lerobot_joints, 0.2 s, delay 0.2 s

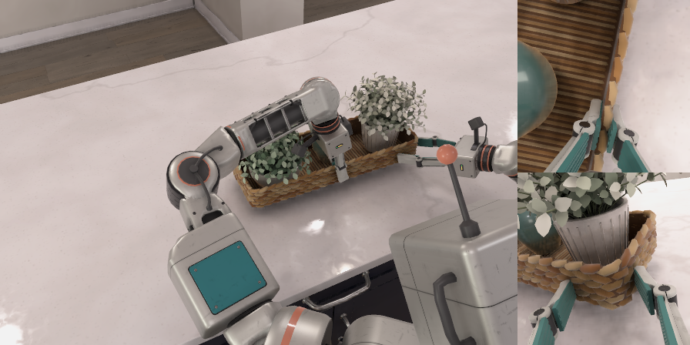R joints 103 1 -66 46 -78 50 -64, 835 162 68, 28 91 -31, 96 -29 1, 71. L joints -33 133 64 86 143 -92 13, 699 317 62, 20 -20 -96, -75 -66 -2, 6. Torso joints 141. Camera -267 152 943, 69 28 -67, 34 -94 -4
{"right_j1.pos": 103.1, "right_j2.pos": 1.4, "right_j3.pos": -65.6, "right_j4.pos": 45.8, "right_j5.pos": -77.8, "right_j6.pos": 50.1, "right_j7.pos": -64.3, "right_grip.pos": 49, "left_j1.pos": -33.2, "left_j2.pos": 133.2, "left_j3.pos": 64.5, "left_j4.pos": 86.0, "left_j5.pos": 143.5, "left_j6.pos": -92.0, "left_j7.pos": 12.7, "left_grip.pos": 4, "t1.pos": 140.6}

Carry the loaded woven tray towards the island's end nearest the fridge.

{"right_j1.pos": 102.1, "right_j2.pos": 2.3, "right_j3.pos": -67.0, "right_j4.pos": 50.7, "right_j5.pos": -79.2, "right_j6.pos": 46.9, "right_j7.pos": -59.6, "right_grip.pos": 44, "left_j1.pos": -32.1, "left_j2.pos": 131.6, "left_j3.pos": 64.9, "left_j4.pos": 89.2, "left_j5.pos": 141.8, "left_j6.pos": -93.2, "left_j7.pos": 14.7, "left_grip.pos": 0, "t1.pos": 142.3}
